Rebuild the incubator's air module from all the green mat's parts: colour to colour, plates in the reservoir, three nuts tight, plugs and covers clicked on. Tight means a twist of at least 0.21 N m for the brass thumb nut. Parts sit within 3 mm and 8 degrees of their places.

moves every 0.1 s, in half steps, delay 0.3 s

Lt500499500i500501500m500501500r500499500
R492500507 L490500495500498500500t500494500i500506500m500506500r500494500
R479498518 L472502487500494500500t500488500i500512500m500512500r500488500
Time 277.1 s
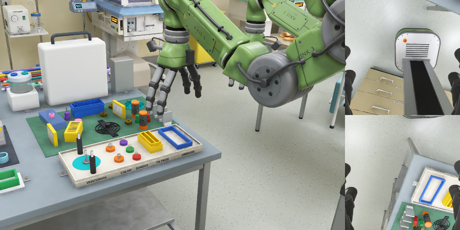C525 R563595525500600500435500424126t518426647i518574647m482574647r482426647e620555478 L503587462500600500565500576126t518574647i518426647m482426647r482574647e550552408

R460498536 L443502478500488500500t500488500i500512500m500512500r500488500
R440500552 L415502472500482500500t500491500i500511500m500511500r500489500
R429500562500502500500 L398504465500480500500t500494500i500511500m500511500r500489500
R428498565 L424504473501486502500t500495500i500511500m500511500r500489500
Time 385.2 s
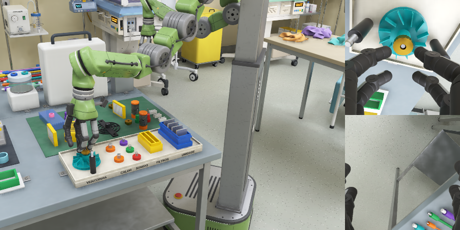C525 R473632730501600500466500406126t518426647i518574647m482574647r482426647e542592707 L434639490491599488579500439028t518522647i518478647m482478646r482522646e487589558

L516508503500386500500
L515518507501386502500
L514520510501384502500
L512520510501392502500
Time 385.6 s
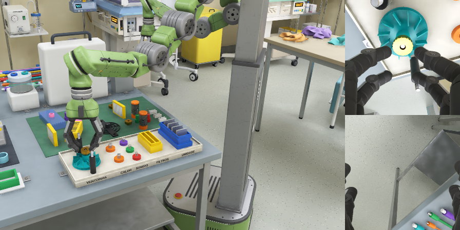C525 R473632730501600500466500406126t518426647i518574647m482574647r482426647e542592707 L437639490503599486597501523028t518522647i518478647m482478646r482522646e485588558

L509512507500434500500
L506502504500476500500
L503498501
hold
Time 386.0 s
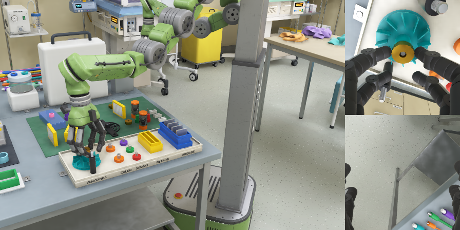C525 R473632730501600500466500406126t518426647i518574647m482574647r482426647e542592707 L440644491511599492551501586028t518522647i518478647m482478646r482522646e483585556

hold
L503496501500504500500t500496499i500503500m500502500r500498500
L501496502502512499500t500494499i500505500m500504500r500496500
L499496498502532499500t500494500i500505500m500504500r500496500
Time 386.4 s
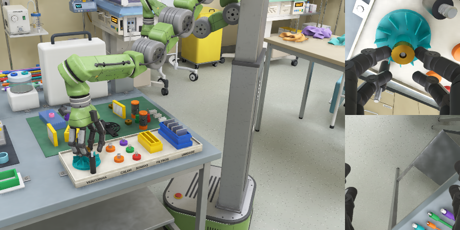C525 R473632730501600500466500406126t518426647i518574647m482574647r482426647e542592707 L440644492512599493547501588028t518522647i518478647m482478646r482522646e482584555

L498498494500554500500t500501500i500501500m500504500r500496500
L495498493498580501500t500492497i500512496m500510497r500490497
L492498495500602500500t500476488i500534482m500531484r500469484
L490498495500612500500t500463478i500548466m500544469r500456469
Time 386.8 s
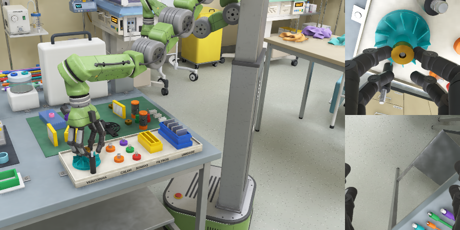C525 R473632730501600500466500406126t518426647i518574647m482574647r482426647e542592707 L440644491511599492562500578023t519519647i518480647m482482646r482519646e482584555

L489498498500614500500t500465480i500547468m500534475r500466475
L488496502498616501500t500468482i500544472m500528481r500472481
L487496505498616501500t500470484i500542475m500526484r500474484
L488496509500614500500t500471485i500541476m500524485r500476485
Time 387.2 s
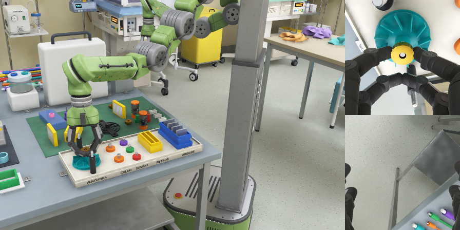C525 R473632730501600500466500406126t518426647i518574647m482574647r482426647e542592707 L437645489502599487599500513019t519517646i518482646m482495641r482505641e484588557

L492496512500614500500t500472486i500540477m500523486r500477486
L494496513500614500500t499473487i500538479m500522487r500478487
L495496517500616500500t499474487i500537480m500521488r500479488
L500496517500616500500t500474488m500520489r500480489
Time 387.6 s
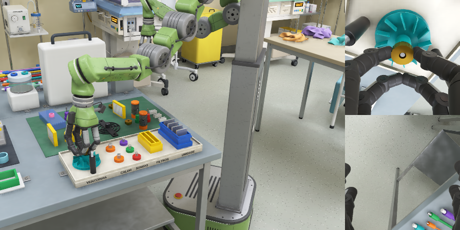C525 R473632730501600500466500406126t518426647i518574647m482574647r482426647e542592707 L434645490491599490574500433019t519517646i518482646m482495641r482505641e487589558

L502496516500616500500t500475488i500535482m500519489e495484487
L506496515500614500500r500481489e493482486
L508496516500614500500t500476489i500533483m500518490r500482490e491478486
L511496513500616500500t500477490i500533484m500517491r500483491e489472487
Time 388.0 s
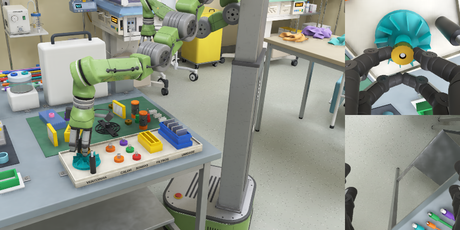C525 R473632730501600500466500406126t518426647i518574647m482574647r482426647e542592707 L432645494486599501495500400019t518517646i518482646m482495642r482505642e487587556

L515498512500616500500i500532484m500516491r500484491e487472488
L516496509500614500500e487474488
L517498506500614500500t500478490i500531485m500515492r500485492
L518498502500616500500t500479491i500530487m500514493r500486493
